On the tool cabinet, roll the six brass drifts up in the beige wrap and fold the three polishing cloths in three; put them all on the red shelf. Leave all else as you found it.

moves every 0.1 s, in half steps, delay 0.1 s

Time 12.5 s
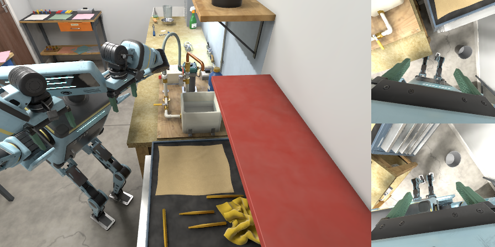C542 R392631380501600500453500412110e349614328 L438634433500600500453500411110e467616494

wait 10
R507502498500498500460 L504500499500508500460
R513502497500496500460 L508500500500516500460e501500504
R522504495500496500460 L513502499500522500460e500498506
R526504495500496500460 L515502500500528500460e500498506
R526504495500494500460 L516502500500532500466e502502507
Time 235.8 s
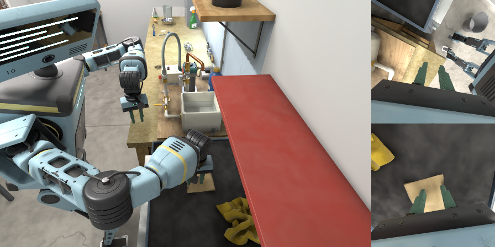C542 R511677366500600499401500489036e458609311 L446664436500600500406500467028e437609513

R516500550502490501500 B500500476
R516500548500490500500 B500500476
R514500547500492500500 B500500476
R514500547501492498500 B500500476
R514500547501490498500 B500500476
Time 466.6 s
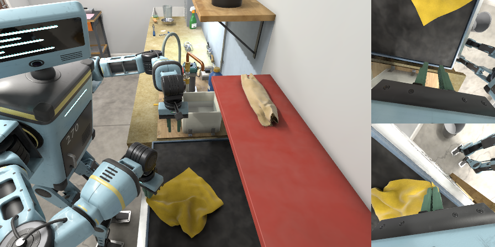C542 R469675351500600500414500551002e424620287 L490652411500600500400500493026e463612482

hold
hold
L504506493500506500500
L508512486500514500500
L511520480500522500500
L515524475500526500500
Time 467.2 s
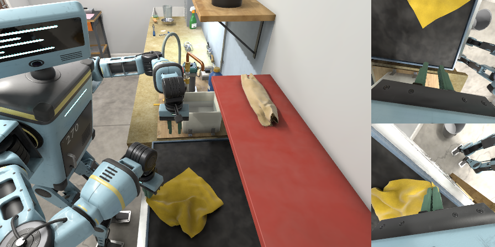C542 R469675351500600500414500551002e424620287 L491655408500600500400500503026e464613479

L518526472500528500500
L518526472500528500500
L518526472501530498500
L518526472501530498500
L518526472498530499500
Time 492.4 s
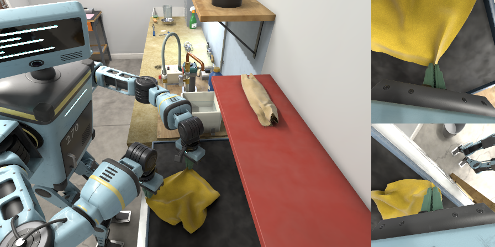C542 R469675351500600500414500551002e424620287 L506680385500600500426500567002e458626446

L499500502
hold
hold
hold
R504496499500508500500 L499490504
R508492500499516498500 L497480510501498498500
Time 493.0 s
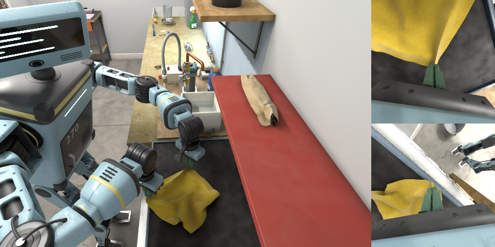C542 R469675351500600500414499552002e424620287 L505679385499600500426500567002e459626446

R512488501497522497500 L498470514499498498500
R516484502497524497500 L495466517499496498500
R520474501497508497500 L494460523497488497500
R523464500497486495500 L491458525495480495500
R524458502497476495500 L489456526495476495500
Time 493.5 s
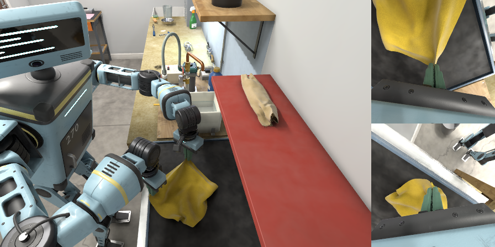C542 R474669351503600498420504560002e427617289 L504669391504600498420504560002e462622458

R524456504495476495500 L487458526497476495500e509476544
R524456504496476493500 L487458526497476495500
R522458504498476493500 L483456525497476495500
R519458505498476493500 L481456524497476495500
R517458507498476493500 L480458522497476495500
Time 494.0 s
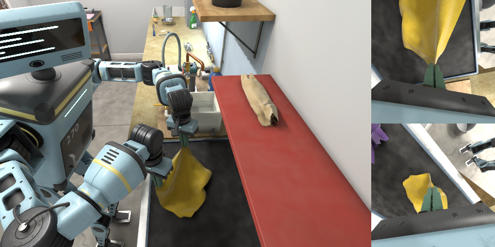C542 R480657352510599496409511540002e429612292 L500657398510599496409511540002e464616469

R516458508498476493500 L480458522498476493500
R516458508498476493500 L478458521498476493500
R516458510498478493500e504474509 L476458521498478493500
R513458512498478493500 L476458521500478494500
R511460511498478491500 L474458520500478494500
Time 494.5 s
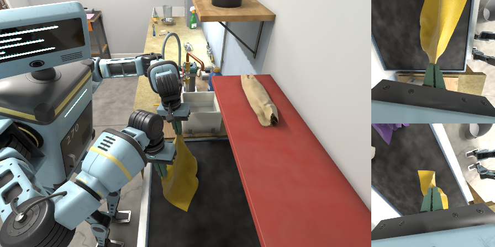C542 R484645355517598497403517519002e430606294 L493645403518598497403518519002e464611477

R511460511498478491500 L473460518500478494500e492460521
R511460513500478492500 L473460518500478492500e490446522
R509460515500478492500 L471460515500478492500e489452518
R505468512500482494500 L474468514500482494500e491460512
R505468512500486494500 L479468511500486494500e487454509
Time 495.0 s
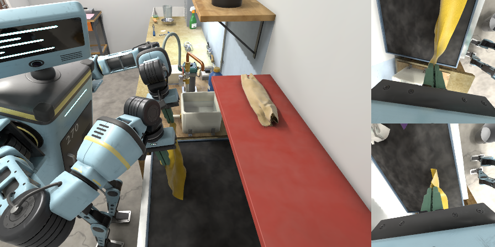C542 R486634358525597500403525500002e431602296 L486634408526597501403526499002e461599482

R504480509499488496500 L483478508501488496500e490468508
R502484507501492496500 L488484505501492498500
R501494502501496498500 L493494502500496500500
hold
hold
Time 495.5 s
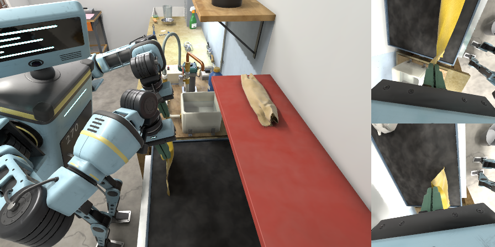C542 R487631360528596502404528493002e431600297 L483631409527596502404527493002e460595482

hold
hold
hold
R500500500
hold
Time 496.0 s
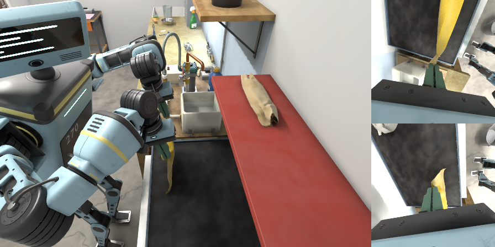C542 R487631360528596502404528493002e431600297 L483631409527596502404527493002e460595482

hold
hold
hold
hold
hold
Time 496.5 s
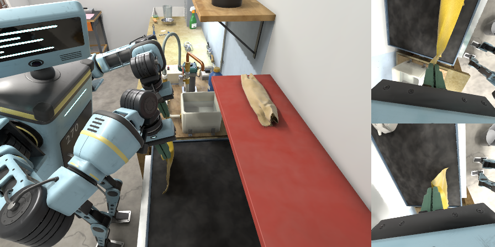C542 R487631360528596502404528493002e431600297 L483631409527596502404527493002e460595482

hold
hold
hold
hold
hold
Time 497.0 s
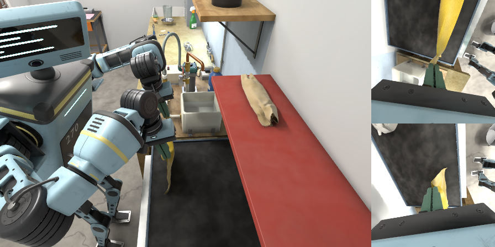C542 R487631360528596502404528493002e431600297 L483631409527596502404527493002e460595482

hold
hold
hold
hold
hold
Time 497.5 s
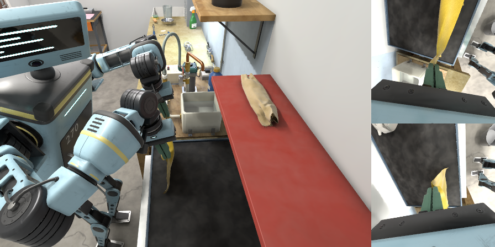C542 R487631360528596502404528493002e431600297 L483631409527596502404527493002e460595482

hold
hold
R502504499 L502508501
R506510500 L506518500499500498500
R509518498501500498500 L511526499
R511520499 L513530499
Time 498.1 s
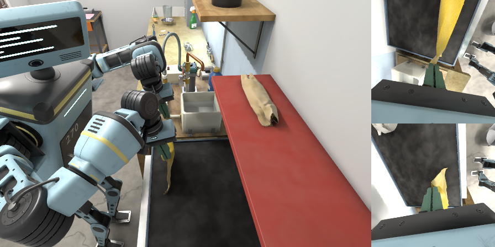C542 R488633360528596502404528493002e431602296 L484634409528596502404528493002e460597483

R513522499501500498500 L515534500501500498500
R516524500 L516534500
R520528501501500498500 L518532501499500496500
R523528500501500496500 L522530502
R525528500 L525530500
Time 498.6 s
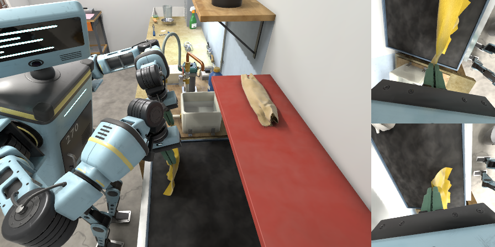C542 R492639360530596502405530494002e432605297 L488642409530595502405530493002e461602483

R526528503501500496500 L525530500501500496500
R528528503 L525528500
R526528503 L524526502
R527526501499500498500 L526526503499500498500
R527526501499500496500 L526526503499500496500
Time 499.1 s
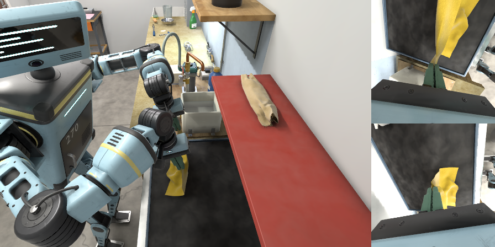C542 R499647360532595503405532494002e435609299 L495650409532595502406532494002e462606483

R528528503 L527526501
R528528503501500498500 L527526501501500498500e501506496
R529526501501500498500 L527526501501500498500
R527526501501498496500 L526522503
R527526501 L524526502501500498500
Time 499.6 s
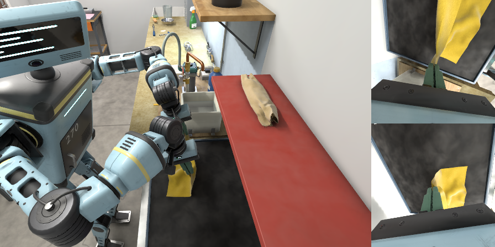C542 R507654361534594503406534494002e437613302 L503657410534594502406534493002e463609483

R529526501 L527524501499500496500
R528528503501500498500 L527524501
R528526503 L526524503501500498500
R529526501 L525524500
R526526503501500498500 L525524500
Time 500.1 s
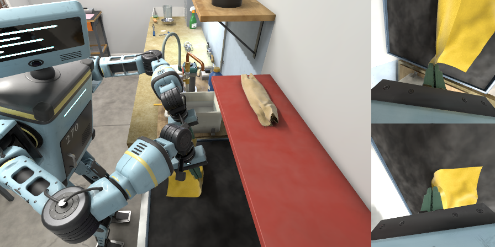C542 R515661361535593503407536493002e440617306 L510664410536593502407536494002e463613481

R526528503 L524524502
R529526501 L526524503499500498500
R529528501499500498500 L526524503
R527526501 L527524501501500498500
R526526503 L527522501
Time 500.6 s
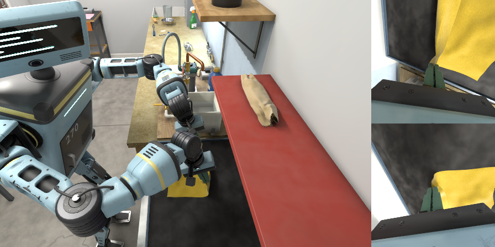C542 R523669362537593503407537493002e443620311 L517671411537593502407537493002e464618479

R529526501 L525522500
R528526503 L526524503
R528524503 L526522503
R526522503 L522518502
R521518499 L518516501
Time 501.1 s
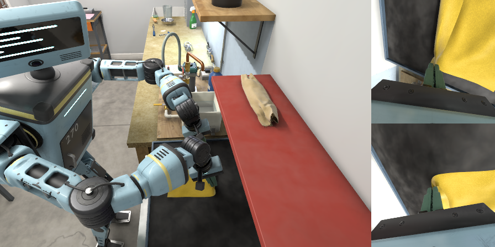C542 R530675363537593503407537493002e446624318 L524676411537593502407537494002e464621476

R516512500 L514512502
R512508501 L510508501
L506504500
R502502501
hold
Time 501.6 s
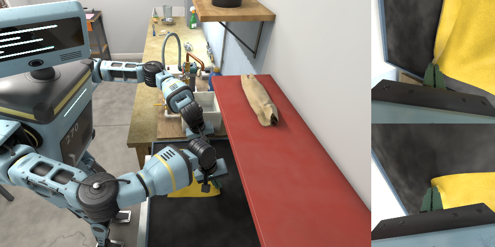C542 R534678363537593503407537493002e447625320 L527679412538593502408538494002e464623474

hold
R494496498499500502500 L498498501499500502500
R488494499501500504500 L494496500498500506500
R484490498500500508500 L490494499500500508500
R480488499499500510500 L488494499499498510500
R478486498499500510500 L486494498499498510500
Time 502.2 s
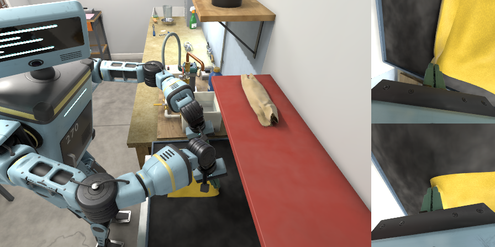C542 R531677362533594503406533493002e447624320 L525678411533594502406533494002e464622474

R476490498499500512500 L484494498499500512500
R476492498499500512500 L484496498499500512500
R475496500499500512500 L484500500499500512500e501494496
R473500499498502514500 L484502500500500515500e501494496
R472504497498500514500 L484502500500500515500e502500494
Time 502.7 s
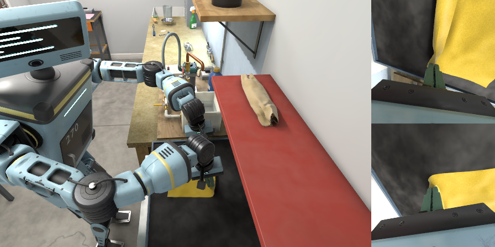C542 R524675362523597502403523493002e447622319 L521677411523597501403523493002e464621473

R472508497500500515500 L484506500498500514500e500506494
R476506498498500514500 L486506498499500512500
R475512500498500514500 L484510500498500514500
R475518500498500514500 L484512500500500515500
R480516499501500513500 L488510499499500512500
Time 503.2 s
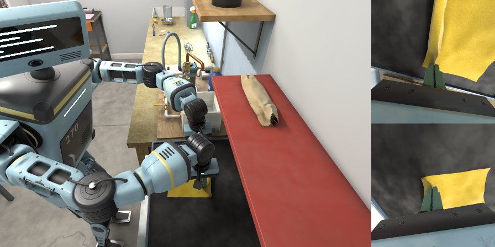C542 R517677361510600501401510493002e447623319 L517679411509600500401509493002e464623471

R482518497499500510500 L490514497499500510500
R486520498500500508500 L492516500500500508500
R489516501500500508500 L494512500500500506500
R494512500 L498510501499500504500
R496510499499500504500 L498510501499500504500
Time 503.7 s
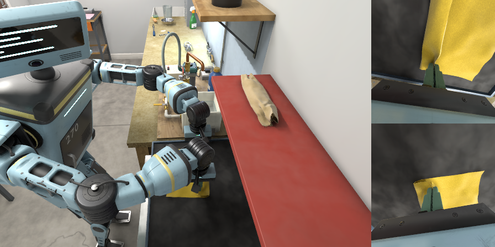C542 R513682361501600500400501493002e447625320 L514682411502600500400502493002e463625469

L498510501
L498510501501500502500
R500500500 L499510502
hold
hold
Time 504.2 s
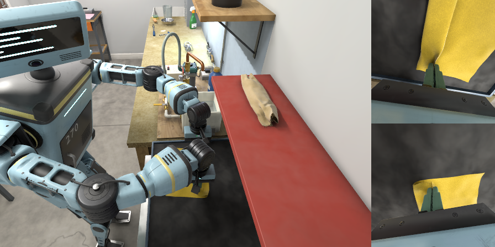C542 R513683361500600500400500493002e447626320 L514684411500600500400500493002e463626469

hold
hold
hold
R500496500 L500496500
R498490501500502500500 L498492501500502500500
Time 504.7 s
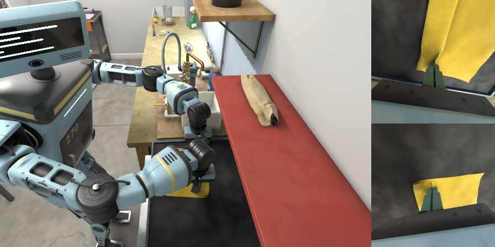C542 R513682361500600500400500493002e447625320 L514683411500600500400500493002e463626469

R496486501 L497488503500504500500
R494484498500504500500 L497486503500504500500
R494484498500504500500 L495484503500504500500
R492484500500504500500 L495484505500504500500
R488486499500506500500 L490488506500506500500
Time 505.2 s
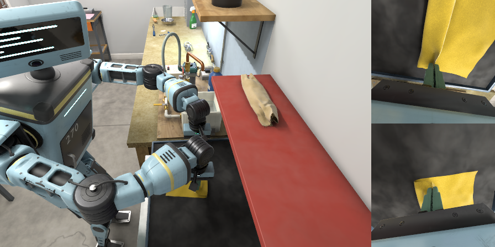C542 R511678361500600500400500497002e446624318 L513679412500600500400500497002e464624471

R486488498500506500500 L487490503500506500500
R484494500500504500500 L485494502500506500500
R481498501500504500500 L485498502
R484500500500506500500 L487500503499504502500
R485500500 L487500501499504502500
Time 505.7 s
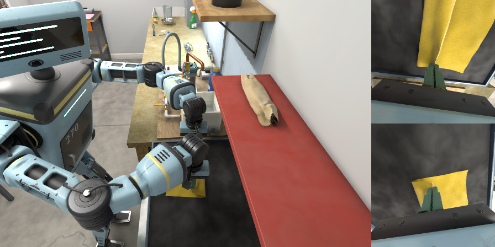C542 R506676361501600500400501502002e444623314 L509678412500600500400500502002e464623475

R490500499500502500500 L492500500500504500500
R492500500 L494500500
hold
hold
hold
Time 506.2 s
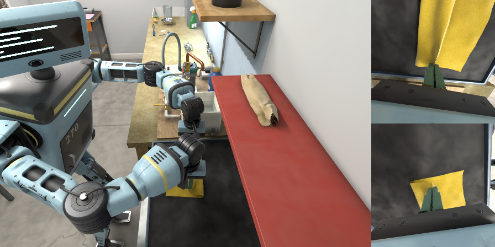C542 R505676361501600500400501503002e444623312 L508678413500600500400500503002e464623476

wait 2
R498500499500502500500 L498498499
R498498499 L498496501
R496496501 L497494503502502501500
R495496503500502500500 L495494505
R494496500 L493494504
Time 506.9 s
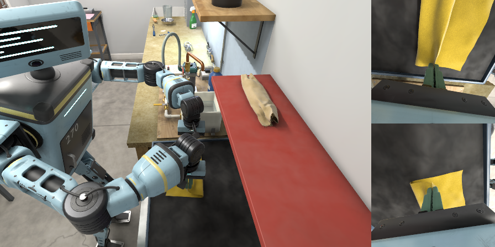C542 R504676361501600500400501504002e443623312 L507677413500600500400500504002e464623477

R494494500 L494494507
R496494501499502502500 L497494505500502500500
R496496501 L497494503
L497496503
R498498499 L497496503
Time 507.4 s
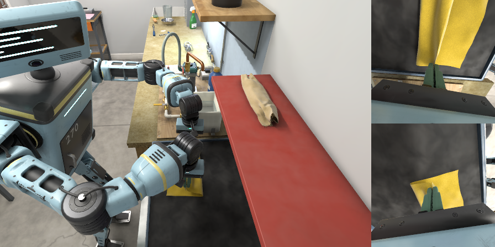C542 R503675361500600500400500505002e443622311 L506675414500600500400500505002e464622478

R498498499
hold
hold
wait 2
R500504500 L500504500e500494500
R502508501 L498508499
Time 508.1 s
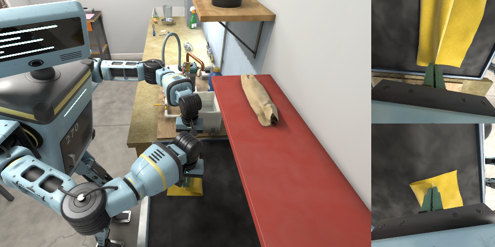C542 R502675361500600500400500505002e443622311 L506675414500600500400500505002e464622479

R502512501 L498510499
R502512501500498500500 L498514499499500502500
R502514501 L500516500499498502500
R502514501 L498516499
R504514499500498500500 L500516500
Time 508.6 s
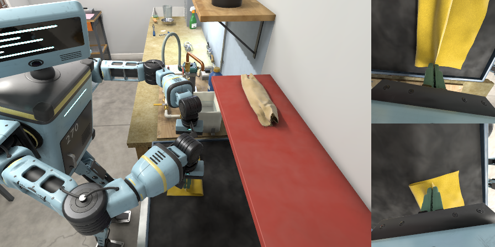C542 R503678361500600500400500505002e443624312 L505678414499600500400499504002e464623479

R504514499 L502516501
R506516500 L504516499
R506514500 L506514500
R506512500 L506512502
R506510500 L504510501
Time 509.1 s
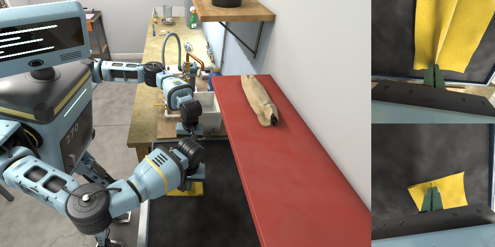C542 R504682361500600500400500504002e444626313 L506682414499600500400499504002e464626478

R504508499 L504508499
R502506499 L502506499
R502504501 L502504501
hold
hold
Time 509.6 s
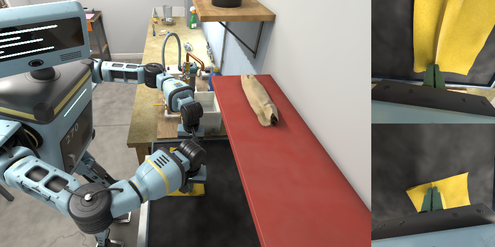C542 R505683361500600500400500504002e444626314 L507684414499600500400499504002e463626477

hold
R504500499500500500508 L504500501500500500514
R506500500 L510500501500500500512
L508500500
R502500501
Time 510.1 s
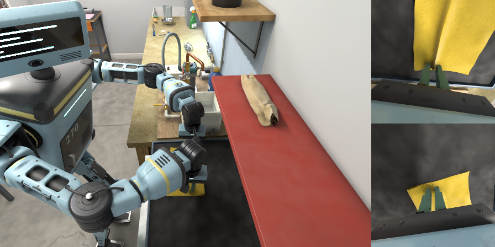C542 R506683361500600500400500504009e444626314 L508684414499600500400499504014e464626477

hold
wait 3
R504500501500500500508 L506500500500500500512
R508500500 L512500501
hold
hold
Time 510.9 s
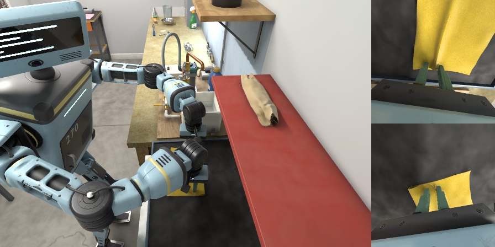C542 R507683361500600500400500504017e445626315 L510684414499600500400499504026e464626476

hold
R502502501501500498506 L506500500500498500510
R506502502 L510502501
hold
hold
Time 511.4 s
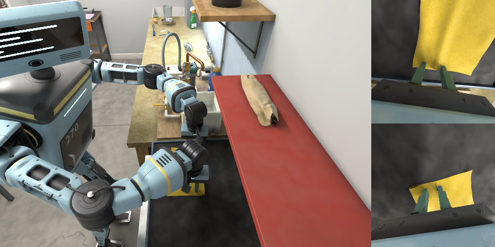C542 R508684361501600500400501504023e445626316 L511684414499600500400499503036e463626475

hold
R498494499500500500516 L500494500499502498504
R498488499499500502500 L498488499
R498484501 L496482499
R495484503 L493482496
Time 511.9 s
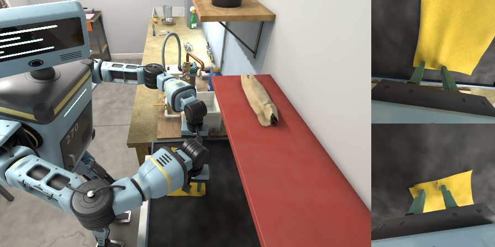C542 R508682361500600500400500504039e445625316 L511683414500600500400500504040e464625476

R488484505 L489484493
R484486506500502500500 L484486490
R481488507 L483488487500502500500
R483490510e498488491 L483490487
R485492510 L485492488e502490501
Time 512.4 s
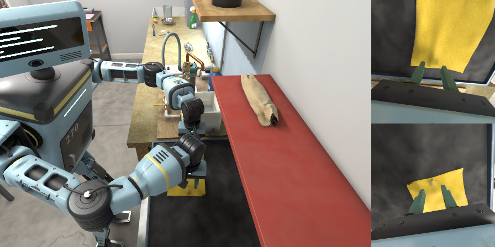C542 R504678363500600500400500504039e444623313 L507679412501600500400501505040e464624476

R486494507500502500500 L486494490
R491494504 L489494493500502500500
R493496504 L493496496
L497498497
hold
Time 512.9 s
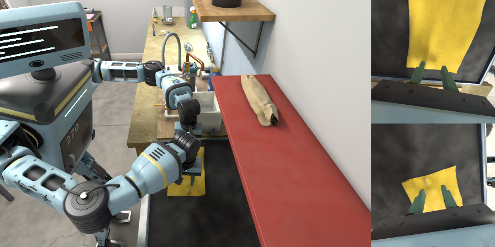C542 R501677365500600500400500505039e444622312 L504677410501600500400501506040e464623476

hold
hold
R500506500500500500485 L500506500500498500503
R499510502500498500500 L498512501
R499516502500496500500 L496516501500496500495
R499518502500494500500 L496518499500494500500
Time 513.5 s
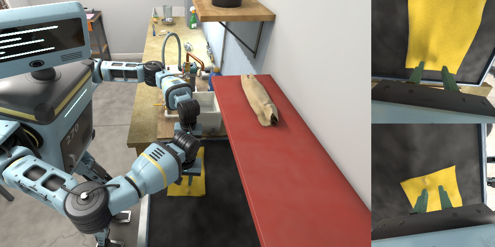C542 R501678365500600500400500504024e444623312 L504679410500600500400500505043e464624476

R499520502 L496522499502494501500
R499518502500496500500 L496522499502496501500
R500514500500496500500 L498514499500496500500
R500510500 L498508499
L499504502
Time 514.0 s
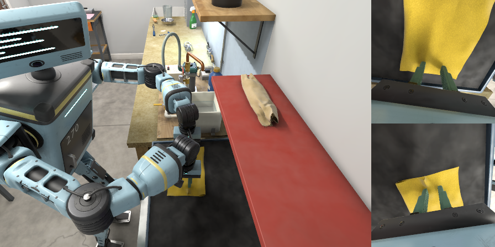C542 R501683365500600500400500500024e444625313 L503683410500600500400500500038e464626476

hold
hold
hold
L500502500
L500504500
L500504500
